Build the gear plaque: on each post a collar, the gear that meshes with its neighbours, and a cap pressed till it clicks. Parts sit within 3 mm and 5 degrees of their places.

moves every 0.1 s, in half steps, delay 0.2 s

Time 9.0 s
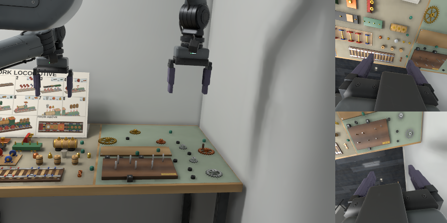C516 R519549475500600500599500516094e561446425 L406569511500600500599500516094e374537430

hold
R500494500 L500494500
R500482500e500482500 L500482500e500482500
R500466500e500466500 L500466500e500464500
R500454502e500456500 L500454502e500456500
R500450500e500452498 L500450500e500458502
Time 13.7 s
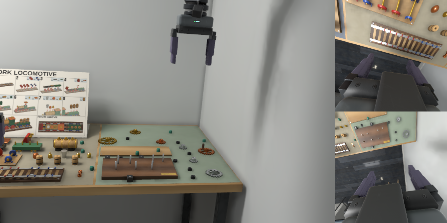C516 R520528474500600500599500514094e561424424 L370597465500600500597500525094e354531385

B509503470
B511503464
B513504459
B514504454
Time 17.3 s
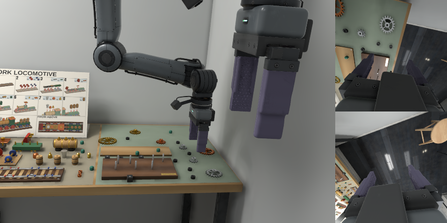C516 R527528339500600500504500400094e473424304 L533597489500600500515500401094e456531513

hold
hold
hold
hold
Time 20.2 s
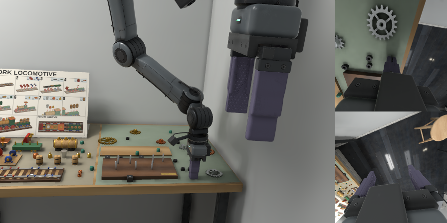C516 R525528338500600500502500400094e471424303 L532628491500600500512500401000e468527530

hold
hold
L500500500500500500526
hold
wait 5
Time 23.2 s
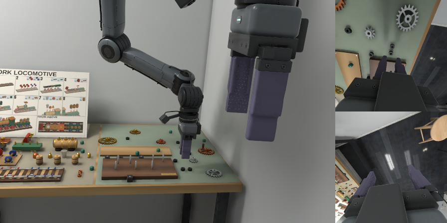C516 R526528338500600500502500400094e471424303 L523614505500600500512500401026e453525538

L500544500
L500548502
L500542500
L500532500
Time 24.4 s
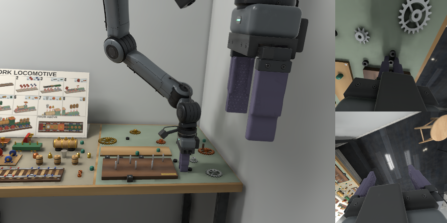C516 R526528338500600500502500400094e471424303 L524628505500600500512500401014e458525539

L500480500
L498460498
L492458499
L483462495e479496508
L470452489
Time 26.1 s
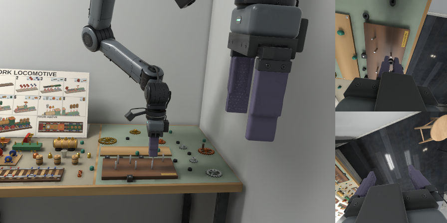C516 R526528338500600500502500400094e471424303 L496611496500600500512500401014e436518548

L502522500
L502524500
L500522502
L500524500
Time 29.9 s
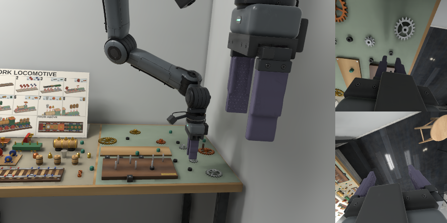C516 R526528338500600500502500400094e471424303 L530618505500600500512500401024e460526537

L500542502
L500532502
L500524500500500500476
L502514500
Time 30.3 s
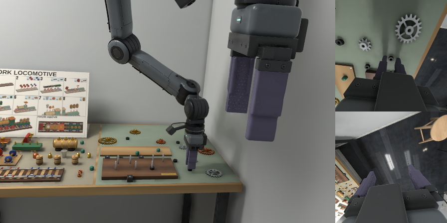C516 R526528338500600500502500400094e471424303 L530626506500600500512500401024e463525537

L500506498
hold
hold
hold
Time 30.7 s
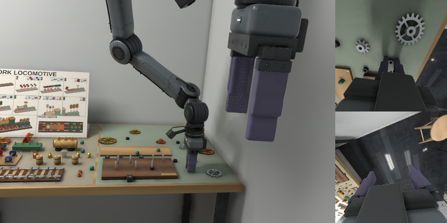C516 R525528338500600500502500400094e471424303 L530628505500600500512500401015e464526537

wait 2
L500480500
L498460500
L492454499
L479454495500498500500
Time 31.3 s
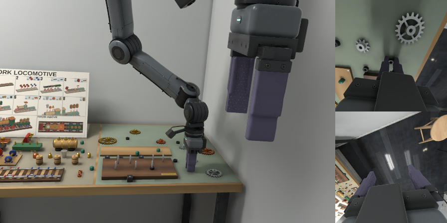C516 R526528338500600500502500400094e471424303 L530623505500600500512500401015e462525537

L455446487
L432442483500498500500
L411464478e425486514
L400490474500498502500e432476531
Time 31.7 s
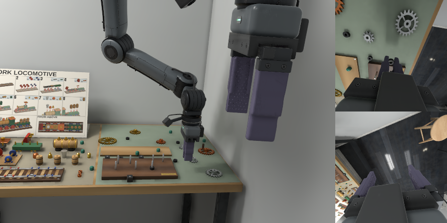C516 R526528338500600500502500400094e471424303 L523613504501600500513500401015e450525538

L394500473e438470543
L394500473500498500500e447464549
L396502475e460462551
L405504475498498500500e476464549
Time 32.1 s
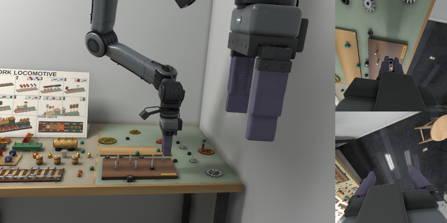C516 R526528338500600500502500400094e471424303 L501610498500600501514501401015e436519547

L430506481498498500500
L458504491500498500500
L483502495
hold
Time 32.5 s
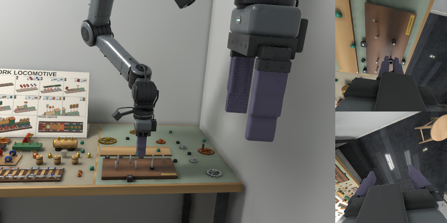C516 R525528338500600500502500400094e471424303 L482611494500600500516500401015e433513555

L500500500
hold
L500502500
L502512500
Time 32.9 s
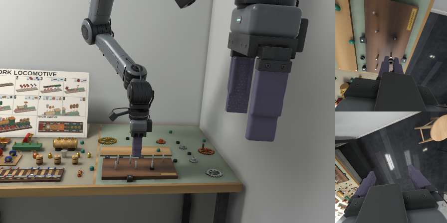C516 R526528338500600500502500400094e471424303 L481611493500600500516500401015e433513555

L502522500
L502524500
L500522500
L500522500
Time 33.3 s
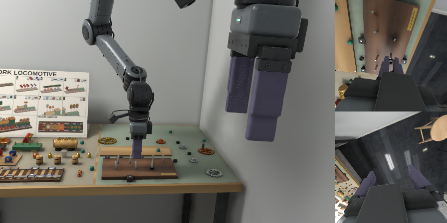C516 R526528338500600500502500400094e471424303 L482614493500600500516500401015e434514554

L500526500
L500530500
L500530500
L500524500
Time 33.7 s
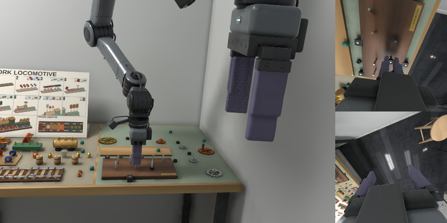C516 R526528338500600500502500400094e471424303 L482620494500600500516500401015e436515552

L500514500500500500510
L500506500
hold
hold
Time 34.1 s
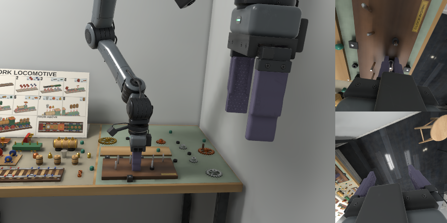C516 R525528338500600500502500400094e471424303 L482624494500600500516500401015e437516551

hold
hold
hold
hold
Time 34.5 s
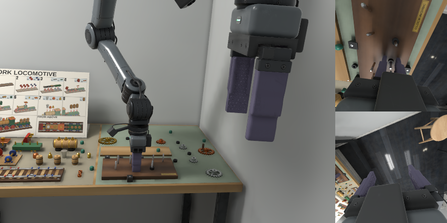C516 R526528338500600500502500400094e471424303 L482624494500600500516500401025e437517551

L500486500
L500470500
L500458502
L502454502
L512462510500498500500
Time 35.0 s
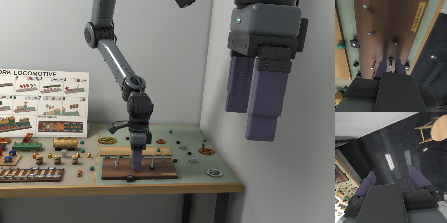C516 R525528338500600500502500400094e471424303 L482619494500600500516500401025e435515553

L524476520500496500500e494494503
L544484535500494500500e499502496
L562486546500494500500
L568492554500494500500
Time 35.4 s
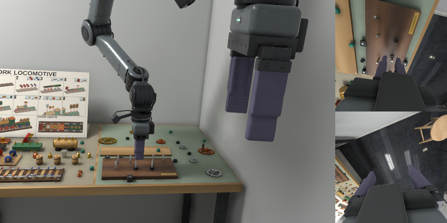C516 R525528338500600500502500400094e471424303 L485613497500600500518500402025e434514554

L568498556500494500500
L570500555500494500500
L570502553500492500500
L566508554500492500500e546514494
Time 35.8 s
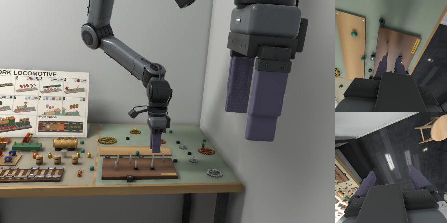C516 R526528338500600500502500400094e471424303 L500611509500600500523500403025e437517549

L561512549500494500500
L545512537500496500500
L526510520500496500500
L510506509
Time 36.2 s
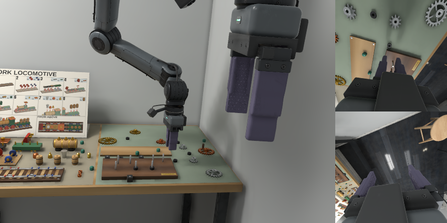C516 R526528338500600500502500400094e471424303 L515613520500600499528499404025e446520549

L505502503
hold
hold
L500524500
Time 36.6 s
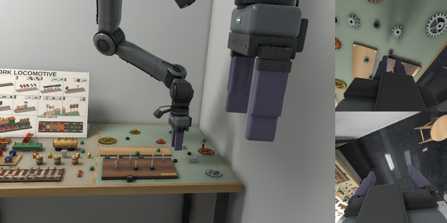C516 R526528338500600500502500400094e471424303 L517614521500600500529500404025e447520548

L500546500
L500548500
L500542502
L500534500
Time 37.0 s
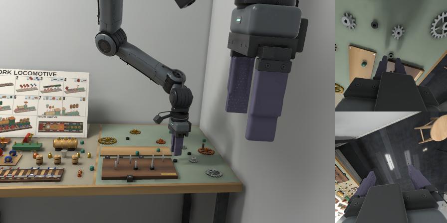C516 R526528338500600500502500400094e471424303 L517623522500600500529500404025e449521548

L500524500500500500475
L500514500
hold
hold
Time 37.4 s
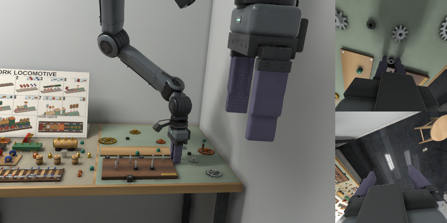C516 R526528338500600500502500400094e471424303 L517628522500600500529500404025e451521547

hold
hold
hold
hold
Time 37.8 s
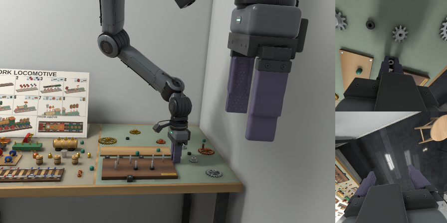C516 R526528338500600500502500400094e471424303 L517628522500600500529500404015e451521547

hold
L500480500
L498460500
L491454495
L481454485
L465448469
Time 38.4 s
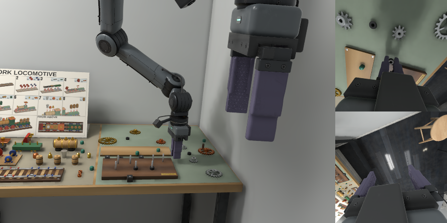C516 R526528338500600500502500400094e471424303 L516621521500600500529500404015e448521548

L449446460
L451468463
L467492475e481492505
L484502486
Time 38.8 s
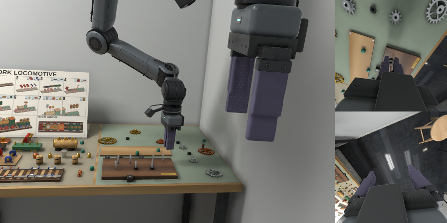C516 R525528338500600500502500400094e471424303 L507611514500600500529500404015e438519548

hold
hold
hold
L502512500
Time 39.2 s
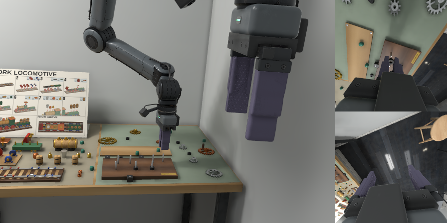C516 R526528338500600500502500400094e471424303 L505611512500600500529500404015e438518548

L502524500
L500524500
L500520500
L500522500
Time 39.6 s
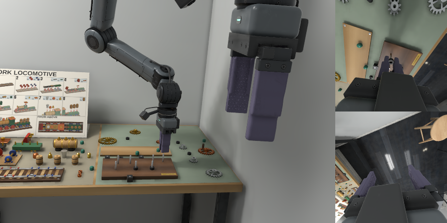C516 R526528338500600500502500400094e471424303 L505615512500600500529500404015e439518549

L500526500
L500530500
L500530500
L500524500
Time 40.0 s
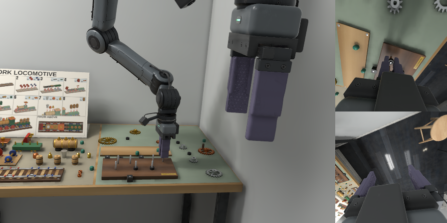C516 R525528338500600500502500400094e471424303 L505621512500600500529500404015e441519548

L500514500500500500510
L500506500
hold
hold
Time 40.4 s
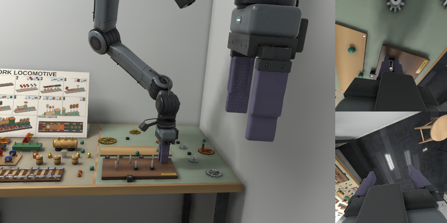C516 R526528338500600500502500400094e471424303 L505624512500600500529500404017e442520548

hold
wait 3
L500486500
L500472500
L500460502
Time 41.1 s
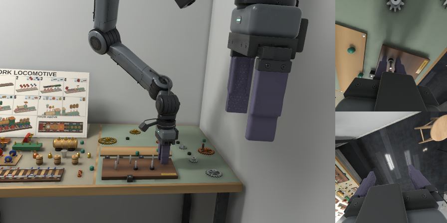C516 R526528338500600500502500400094e471424303 L505624512500600500529500404025e442519548

L502454502
L512462512
L525474526
L544482547e527502506
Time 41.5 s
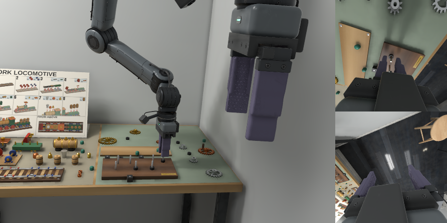C516 R525528338500600500502500400094e471424303 L505615513500600500529500404025e439519548

L559488563
L567492572
L564500570
L564508569
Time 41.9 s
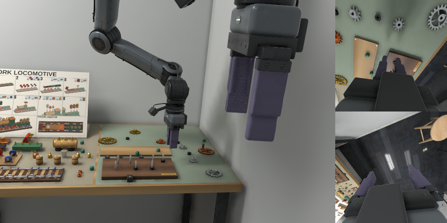C516 R526528338500600500502500400094e471424303 L516611524500600500529500404025e447519549

L561512565
L544512547
L525510528
L510506513
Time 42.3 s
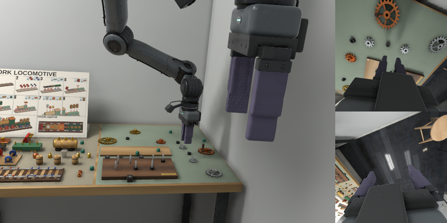C516 R526528338500600500502500400094e471424303 L530613539500600500529500404025e459519551

hold
hold
hold
hold
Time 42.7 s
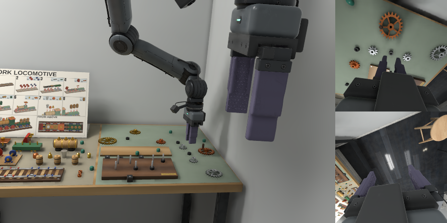C516 R526528338500600500502500400094e471424303 L532614541500600500529500404025e460519551

L500524500
L500546500
L500550498
L502542500
L500534500
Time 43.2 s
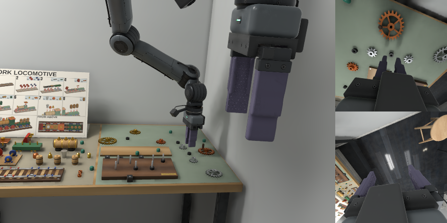C516 R526528338500600500502500400094e471424303 L532622541500600500529500404025e462519550

L500524500502500498475
L500514500
hold
hold
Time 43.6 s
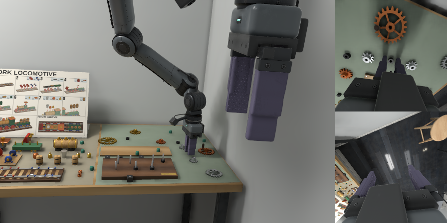C516 R525528338500600500502500400094e471424303 L532628541500600500529500404025e464520548

hold
hold
hold
L500480500
L498460500
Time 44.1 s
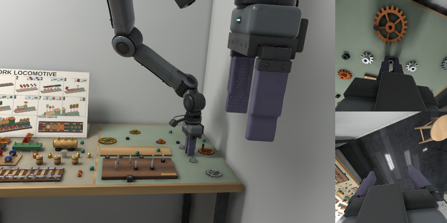C516 R526528338500600500502500400094e471424303 L532628541501600501529500404015e464520548

L493454495
L483456485
L468448469
L450442457
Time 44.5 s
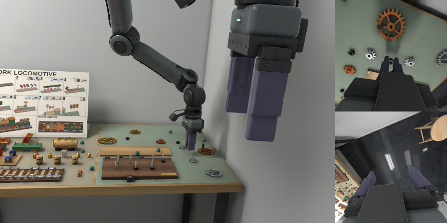C516 R526528338500600500502500400094e471424303 L530618539501600501529500404015e459519551

L436462444498500502500
L426488433e442498495
L421500428e440494496
L421500428e439490496
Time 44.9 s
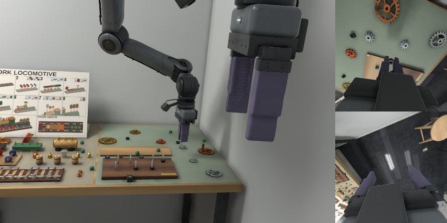C516 R526528338500600500502500400094e471424303 L519610530500600500529500404015e446519550

L424502430e445486499
L431506436
L448506454
L467504473
